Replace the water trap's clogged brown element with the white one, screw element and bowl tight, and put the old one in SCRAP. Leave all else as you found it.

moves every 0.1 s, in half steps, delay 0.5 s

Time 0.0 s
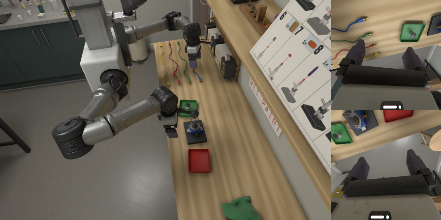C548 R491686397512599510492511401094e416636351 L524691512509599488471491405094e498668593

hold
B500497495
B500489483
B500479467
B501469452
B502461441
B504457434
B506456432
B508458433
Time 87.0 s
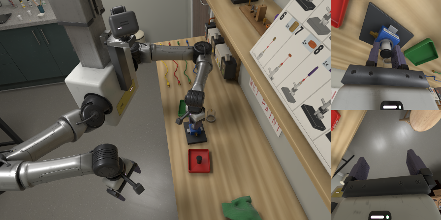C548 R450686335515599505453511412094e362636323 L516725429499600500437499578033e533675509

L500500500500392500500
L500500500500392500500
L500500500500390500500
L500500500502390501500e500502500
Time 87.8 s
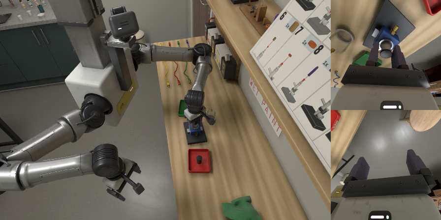C548 R450686335515599505453511412094e362636323 L516725429500600500427500432033e532679509

L500500500503390499500
L500500500500392500500
L500500500500400500500
L500500500500436500500
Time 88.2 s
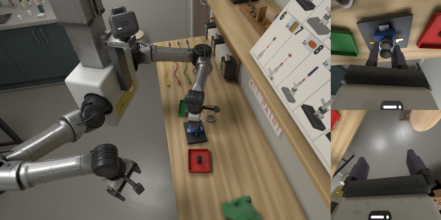C548 R450686335515599505453511412094e362636323 L516725429499600500500500400033e532680509

hold
L500500500500496500500
L500500500500500500467
hold
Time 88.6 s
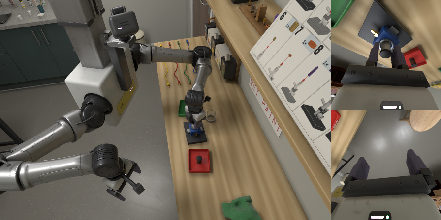C548 R450686335515599505453511412094e362636323 L516725429500600500573500431033e532682509

hold
hold
hold
hold
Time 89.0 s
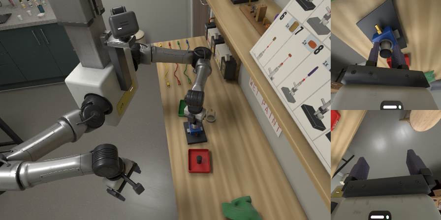C548 R450686335515599505453511412094e362636323 L516725429500600500584500446033e532683509

L500500500500508500500
L500500500500546500500e502488501
L500500500500586500500
L500500500500604500500
L500500500500608500500
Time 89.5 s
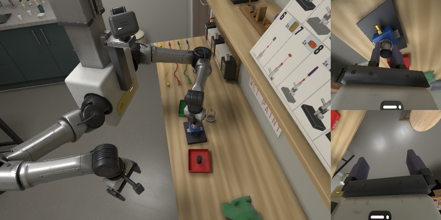C548 R450686335515599505453511412094e362636323 L516725429500600500584500446026e532683509

L500500500500610500500
L500500500500610500500
L500500500500608500500
L500500500500608500500
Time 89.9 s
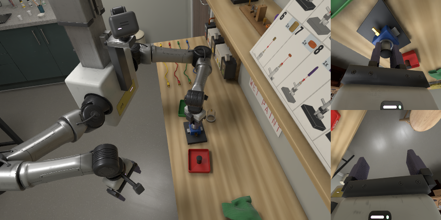C548 R450686335515599505453511412094e362636323 L516725429500600500562500421026e532681509

L500500500499610502500
L500500500499610502500
L500500500500610500500e502484501
L500500500500608500500
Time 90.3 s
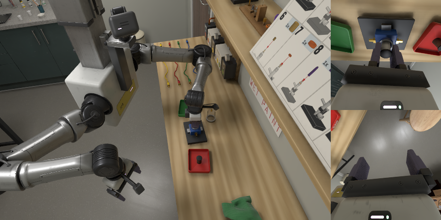C548 R450686335515599505453511412094e362636323 L516725429500600500475500403026e532679509

L500500500499608502500
L500500500499610502500
L500500500499610502500
L500500500499608502500
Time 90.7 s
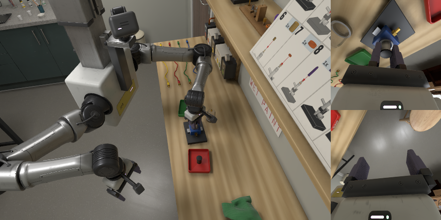C548 R450686335515599505453511412094e362636323 L516725429500600500412500452026e532677509

L500500500499610502500
L500500500499610502500
L500500500499610502500
L500500500500610500500e501488503
